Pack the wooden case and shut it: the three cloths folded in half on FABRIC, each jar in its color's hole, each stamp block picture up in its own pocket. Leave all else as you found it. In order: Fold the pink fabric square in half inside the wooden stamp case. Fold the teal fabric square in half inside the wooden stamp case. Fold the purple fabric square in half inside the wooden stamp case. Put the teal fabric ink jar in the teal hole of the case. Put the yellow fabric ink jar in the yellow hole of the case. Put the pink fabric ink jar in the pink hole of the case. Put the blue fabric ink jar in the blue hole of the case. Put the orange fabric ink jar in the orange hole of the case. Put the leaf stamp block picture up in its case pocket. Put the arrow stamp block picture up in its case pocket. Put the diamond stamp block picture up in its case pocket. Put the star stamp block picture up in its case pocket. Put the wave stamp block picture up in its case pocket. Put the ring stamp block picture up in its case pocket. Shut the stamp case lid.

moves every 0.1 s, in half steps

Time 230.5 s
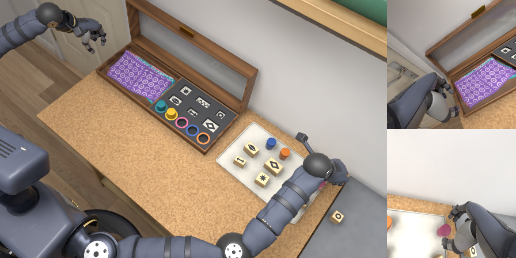C560 R610750353500600500594500535047t515516624i524578626m506577625r491540565l479539559e530718289 L419726467507600494436500423019t515477624i515430626m506457574r490459566l479461560e329708429

R503536498
R500530500
R500524500
R498514501
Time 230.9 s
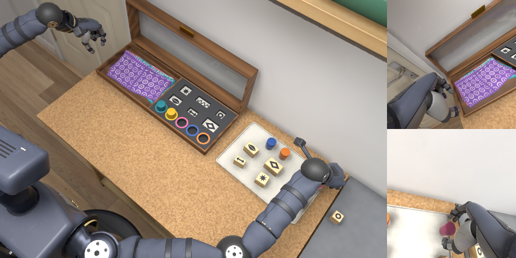C560 R610757353500600500594500535047t515516624i524578626m506577625r491540565l479539559e531720288 L419726467507600494436500423019t515477624i515430626m506457574r490459566l479461560e329708429

hold
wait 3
Rt500505500i500494500m500495500
hold
Rt500505500i500494500m500495500
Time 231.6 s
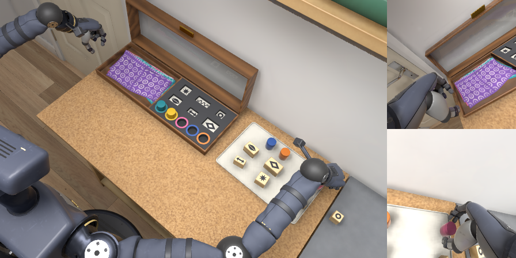C560 R610757353500600500594500535040t515519624i524574626m506574625r491540565l479539559e531720288 L419726467507600494436500423019t515477624i515430626m506457574r490459566l479461560e329708429

Rt500504500i500494500m501495500
Rt500504500i500494500m501495500
Rt500504500i500494500m500495500
Rt500504500i500494500m500495500
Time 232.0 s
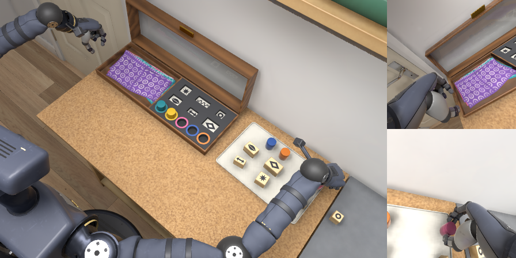C560 R610757353500600500594500535029t515523624i524567626m507568625r491540565l479539559e531720288 L419726467507600494436500423019t515477624i515430626m506457574r490459566l479461560e329708429

Rt500504500i500494500m500495500
Rt500499500i500496500m500500499
Rt500507499i499497499m500498499
Rt501514497i499495498m499495498r500500498l500500498
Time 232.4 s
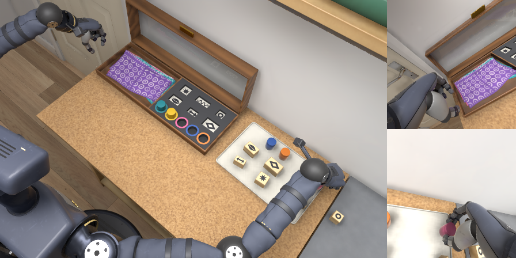C560 R610757353500600500594500535027t515522625i524563626m506566625r491540565l479539559e531720288 L419726467507600494436500423019t515477624i515430626m506457574r490459566l479461560e329708429

Rr500500497l501500497
Rt501514497i499493498m500493498
Rr500500497l501501497
Rr500500497
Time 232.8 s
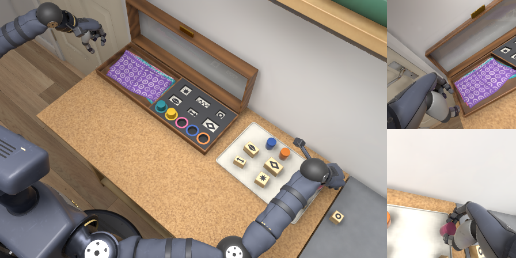C560 R610757353500600500594500535024t515525625i524563626m506566625r491540562l479539556e531720288 L419726467507600494436500423019t515477624i515430626m506457574r490459566l479461560e329708429

Rl500500498
Rr499500497l500500498
hold
Rt501515497i499493498r500501497l500501498
R500494500t501515496i499492498m499493498r500501498l500501498
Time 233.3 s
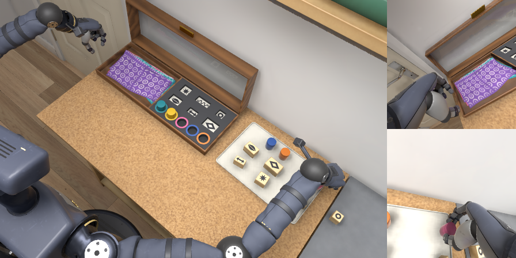C560 R610757353500600500594500535024t515525625i524563626m507566625r490540558l479540553e531720288 L419726467507600494436500423019t515477624i515430626m506457574r490459566l479461560e329708429

R500484500
R500468500t501515496m500492497r500501499l500501499
R498452501
R492440503
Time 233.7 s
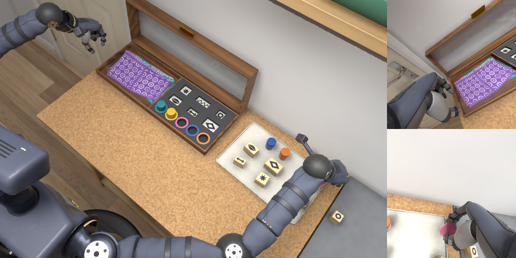C560 R610750353500600500594500535024t515525624i524563626m507566625r490541557l478541551e530718289 L420726467507600494436500423019t515477624i515430626m506457574r490459566l479461560e329708429

R482436509r499502499e495468504
R459446519501496502500t501516496
R433468531501494502500
R415486537498494501500i498492497
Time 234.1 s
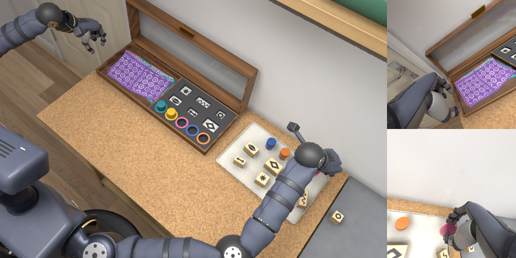C560 R599741358500600501593500538024t515525624i524563626m507566625r490543556l478542551e530714287 L419726467507600494436500423019t515477624i515430626m506457574r490459566l479461560e329708429

R409494542498492501500t502518495i498491497m499491497
R406496544500492500500
R406496544500492500500
R406494544501492502500
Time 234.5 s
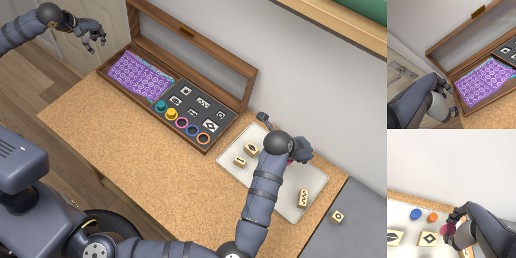C560 R582740366501600500591499542024t515525624i524563626m506565625r490543556l478542551e530714283 L419726467507600494436500423019t515477624i515430626m506457574r490459566l479461560e329708429

R407496543500492503500
R407496543500492503500
R407496546500490500500e498486517
R407496546500490500500
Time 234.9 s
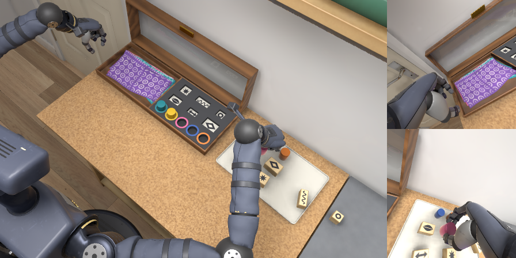C560 R560739377501600500587499549024t516525624i524563626m506565625r490543556l478542551e530712286 L420726467507600494436500423019t515477624i515430626m506457574r490459566l479461560e329708429

R409496542498492501500
R410498544500492503500
R413500544501492502500
R414500545500492500500
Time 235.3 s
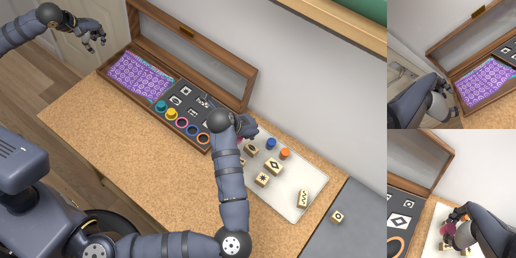C560 R540739386500600501584500553024t516525624i524563626m506565625r490543556l478542551e529710292 L420726467507600494436500423019t515477624i515430626m506457574r490459566l479461560e329708429

R416500544500492500500
R416502544498492501500
R418504545498494501500
R420504543501494502500e486480551
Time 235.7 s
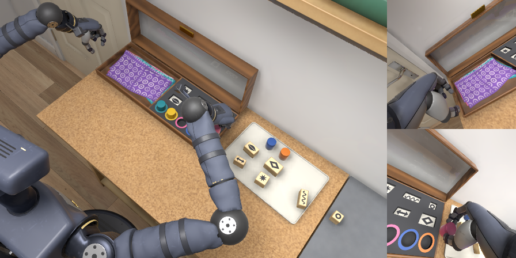C560 R523739395500600500582500558024t516525624i524563626m506565625r490543556l478542551e527707303 L419726467507600494436500423019t515477624i515430626m506457574r490459566l479461560e329708429

R420502543501492502500e484482552
R420502543500492500500
R420504543500492500500
R424506543500494500500
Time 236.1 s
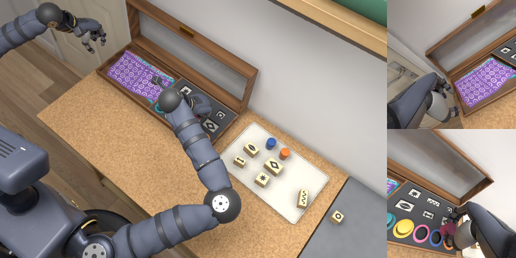C560 R508740403500600500579500562024t516525624i524563626m506565625r490543556l478542551e523704315 L419726467507600494436500423019t515477624i515430626m506457574r490459566l479461560e329708429

R431506538500494500500
R446512528
R471524517501498502500
R489532506
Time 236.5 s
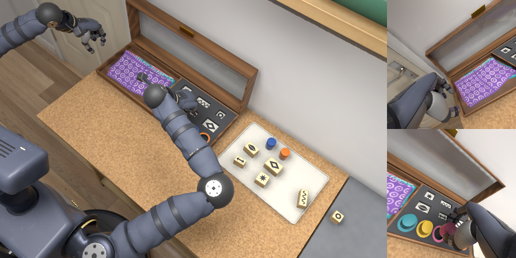C560 R496744410500600500577500564024t516525624i524563626m506565625r490543556l478542551e520704324 L419726467507600494436500423019t515477624i515430626m506457574r490459566l479461560e329708429

R498530501
R502520499
hold
hold
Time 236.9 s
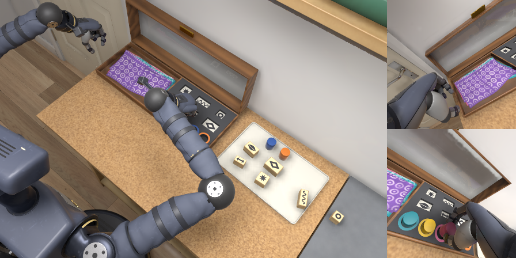C560 R496747410499600500577500564024t516525624i524563626m506565625r490543556l478542551e520706325 L419726467507600494436500423019t515477624i515430626m506457574r490459566l479461560e329708429

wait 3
R499500498t500518495m500490496
R499502498499498498500
R499506498
R499508498
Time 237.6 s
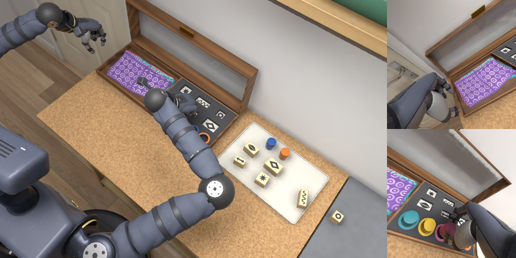C560 R496748409500600500576500565024t515525624i524563626m506565625r490543556l478542551e520706325 L419726467507600494436500423019t515477624i515430626m506457574r490459566l479461560e329708429

R499508498
R499510498
R499512498
R500512500
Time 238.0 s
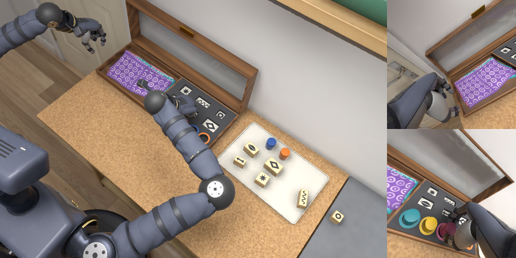C560 R496750409500600500576500565024t515525624i524563626m506565625r490543556l478542551e521707325 L419726467507600494436500423019t515477624i515430626m506457574r490459566l479461560e329708429

R500510500
R500510500
R500510500
R500510500
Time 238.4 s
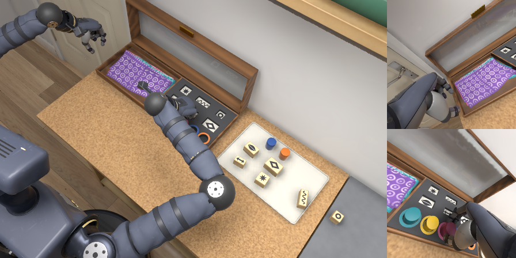C560 R496752409500600500576500565024t515525624i524563626m506565625r490543556l478542551e521708325 L419726467507600494436500423019t515477624i515430626m506457574r490459566l479461560e329708429

R500510500
R500510500
R499508498
hold
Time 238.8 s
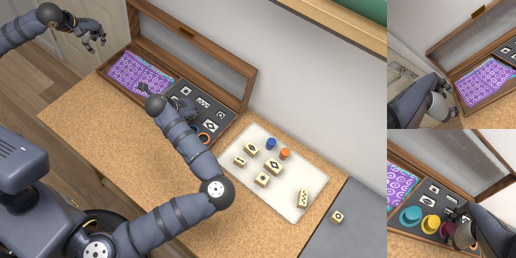C560 R496754409500600500576500565024t515525624i524563626m506565625r490543556l478542551e521709325 L419726467507600494436500423019t515477624i515430626m506457574r490459566l479461560e329708429

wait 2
Rt501509498i499496499m500495498
Rt500501500i500500501m500499500
Rt500499500i500502500m500502500
Rt500498500i500503500m500503500
Rt500497500i500504499m500504500
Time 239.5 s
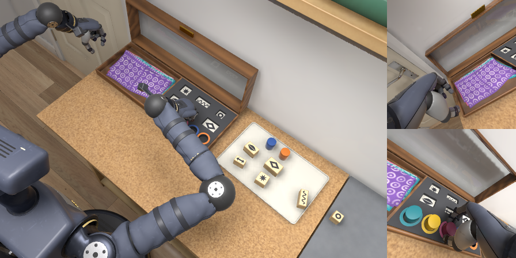C560 R496755409500600500576500565029t515523625i524566626m506568625r490543556l478542551e521709325 L419726467507600494436500423019t515477624i515430626m506457574r490459566l479461560e329708429

Rt500493500i500511500m500508500r500499502l500499502
Rt500492500i500512500m500509500r501497503l500499504
Rt500495500r500498506l500499503
Rr500499504l501499505
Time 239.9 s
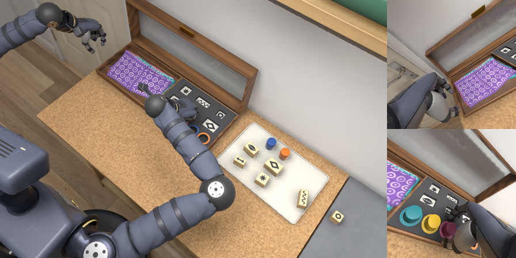C560 R496755409500600500576500565047t515516625i524578626m506577625r490540560l478540555e521709325 L419726467507600494436500423019t515477624i515430626m506457574r490459566l479461560e329708429

Rl501499504
Rr500500502l501499504
Rr500500502l500500502
Rr500500502
Rr500500502l500500501
Rr500500502
Rr500500502
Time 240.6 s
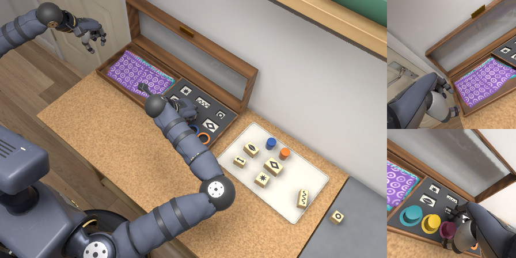C560 R496755409500600500576500565047t515516625i524578626m506578625r490540565l478539560e521709325 L419726467507600494436500423019t515477624i515430626m506457574r490459566l479461560e329708429

hold
R500494500
R500484500
R502468499
R502454499
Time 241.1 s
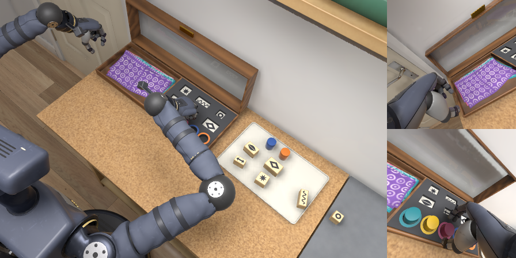C560 R496751409500600500576500565047t515516625i524578626m506578625r490540566l478539560e521708325 L419726467507600494436500423019t515477624i515430626m506457574r490459566l479461560e329708429

R517448492502500499500
R543454480
R570468469
R585486463
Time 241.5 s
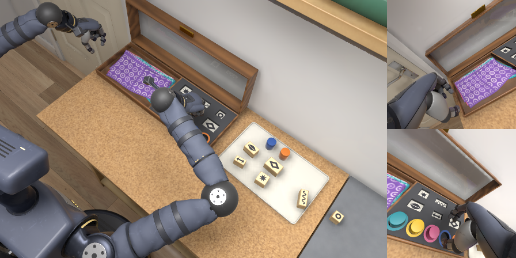C560 R504742406501600501576499565047t515516625i524578626m506578625r490540566l478539560e523705318 L419726467507600494436500423019t515477624i515430626m506457574r490459566l479461560e329708429

R591496461
R592498460
R592498460
R592498462
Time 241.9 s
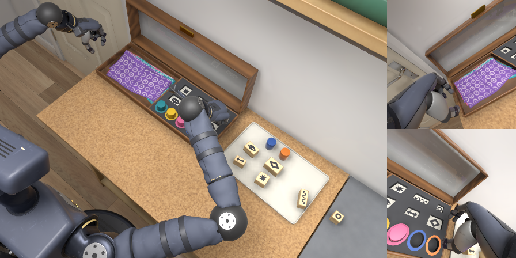C560 R524741397500600500576500565047t515516625i524578626m506578625r490540566l478539560e527709304 L419726467507600494436500423019t515477624i515430626m506457574r490459566l479461560e329708429

R594500468e508506451
R595502473e505506461
R596504477
R598506483
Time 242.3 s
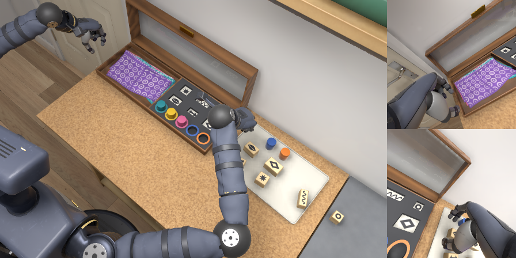C560 R544742392500600500576500565047t515516625i524578626m506578625r490540566l478539560e529711296 L419726467507600494436500423019t515477624i515430626m506457574r490459566l479461560e329708429

R599508488
R600508492
R594512494
R583518497
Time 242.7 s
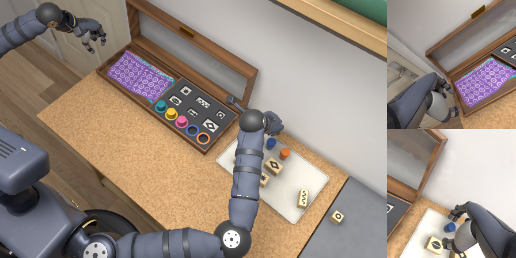C560 R565744390500600500576500565047t515516625i524578626m506578625r490540566l478539560e529713296 L419726467507600494436500423019t515477624i515430626m506457574r490459566l479461560e329708429

R563526497
R537536499
R516542501
R504540499
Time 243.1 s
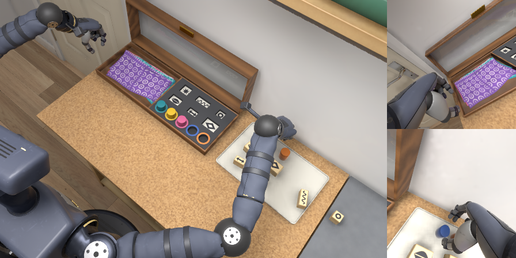C560 R574751389500600500576500565047t515516625i524578626m506578625r490540566l478539560e530716298 L419726467507600494436500423019t515477624i515430626m506457574r490459566l479461560e329708429

R500532500
R500526500
R500518500
R500508500
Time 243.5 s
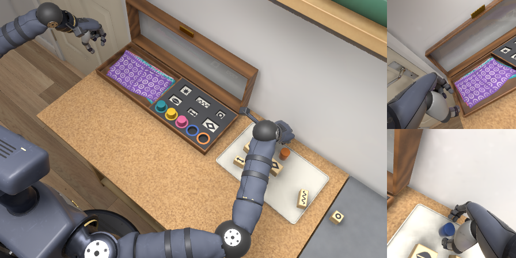C560 R575757389500600500576499565047t515516625i524578626m506578625r490540566l478539560e530719297 L419726467507600494436500423019t515477624i515430626m506457574r490459566l479461560e329708429

R499502498
hold
hold
hold
Rt500506500i500494500m500495500
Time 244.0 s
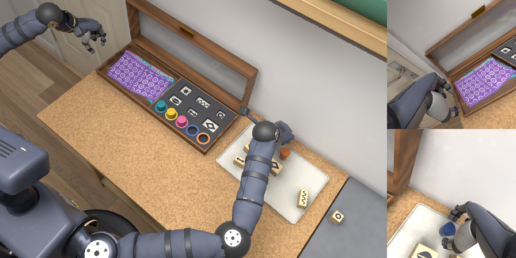C560 R574757389500600501576499565047t515516625i524578626m506577625r490540566l478539560e530719297 L419726467507600494436500423019t515477624i515430626m506457574r490459566l479461560e329708429

hold
Ri500494500m500495500
Rt500505500i500494500m500495500
Rt500505500i500494500m500495500
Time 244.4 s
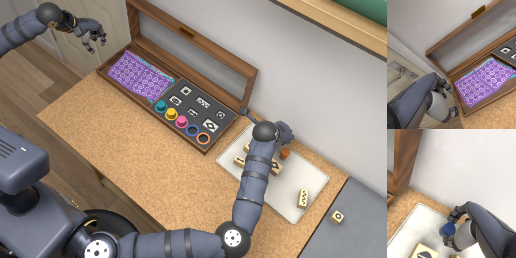C560 R574757389500600501576499565033t515522625i524570626m506571625r490540566l478539560e530719297 L419726467507600494436500423019t515477624i515430626m506457574r490459566l479461560e329708429

Ri500493500m500495500
Rt500505500i500493500m500495500
Rt500501500i500496500m500495500
Rt500503499m500499499
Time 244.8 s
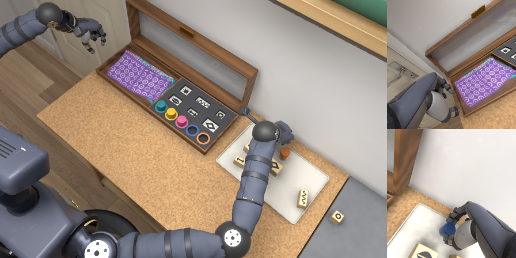C560 R574757389500600501576499565027t515524625i524565626m506566626r490540566l478539560e530719297 L419726467507600494436500423019t515477624i515430626m506457574r490459566l479461560e329708429

Rt501510497i499495498m500498498r500500499l501500499
Rt502517496i499492498m500495498r500500497l501500497
Rt502520495i498490497m500492498
Rt502518496r500500497
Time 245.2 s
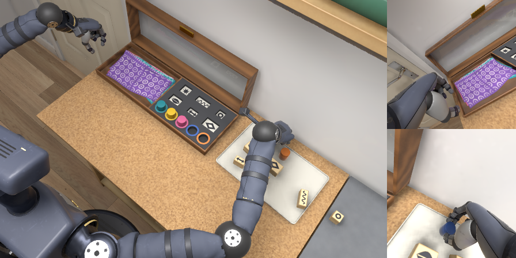C560 R574757389500600501576499565024t515526624i524565626m506567625r490540563l479539557e530719297 L419726467507600494436500423019t515477624i515430626m506457574r490459566l479461560e329708429

Rt502518495m500491497r500500497l501500497
Ri498489496
Rr500500497
Rr500500497l500500498
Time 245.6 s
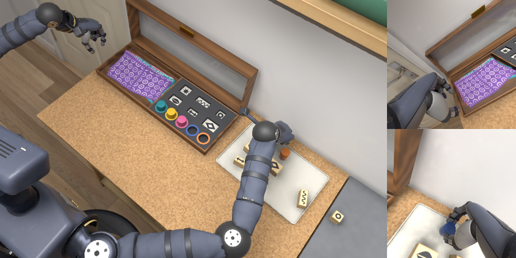C560 R574757389500600501576499565024t515526624i524564626m507566625r490540560l479539555e530719297 L419726467507600494436500423019t515477624i515430626m506457574r490459566l479461560e329708429

hold
Rr500501498l500500498
R500494500
R500484500
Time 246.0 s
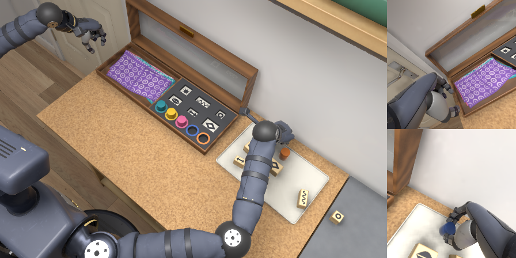C560 R574756389500600500576499565024t515526624i524564626m507566625r490541558l479539552e530719297 L420726467507600494436500423019t515477624i515430626m506457574r490459566l479461560e329708429

R498468501i499490497r499501499l500501499
R498454501
R493444500498500501500
R483440501m499492497r500501499l500501499
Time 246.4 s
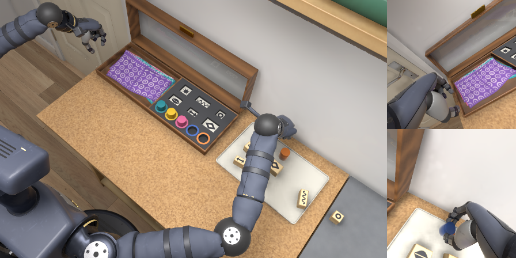C560 R573746389500600500576500565024t515526624i525564625m507566625r490541557l478540552e530716298 L420726467507600494436500423019t515477624i515430626m506457574r490459566l479461560e329708429

R460448503
R430468503
R410486504
R402494504e499486486
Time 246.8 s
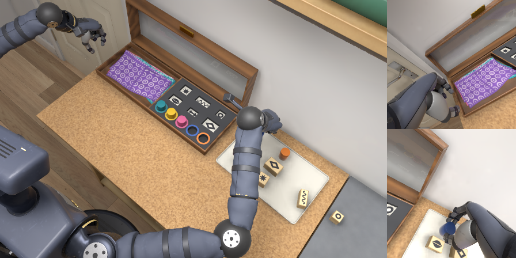C560 R561740390500600500576500565024t515526624i525564625m506566625r490542556l478541551e529712297 L419726467507600494436500423019t515477624i515430626m506457574r490459566l479461560e329708429

R402498507
R403500508
R406500512
R409500516
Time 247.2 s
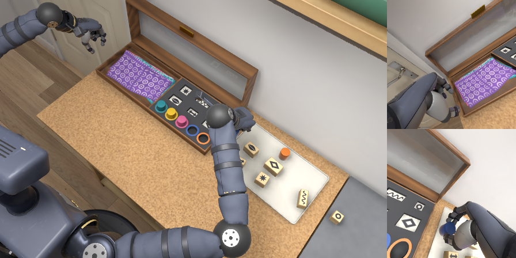C560 R538740392500600500576500564024t515526624i525564625m506566625r490542556l478541551e529710297 L419726467507600494436500423019t515477624i515430626m506457574r490459566l479461560e329708429

R410500521
R411500522
R413502524
R417502526
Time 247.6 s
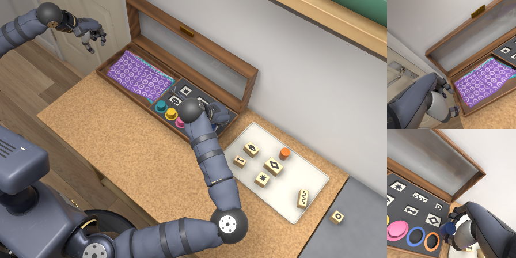C560 R519741397500600500576500565024t515526624i525564625m506566625r490542556l478541551e527708304 L419726467507600494436500423019t515477624i515430626m506457574r490459566l479461560e329708429

R421504525
R430506523e484484542
R448514517
R472524509
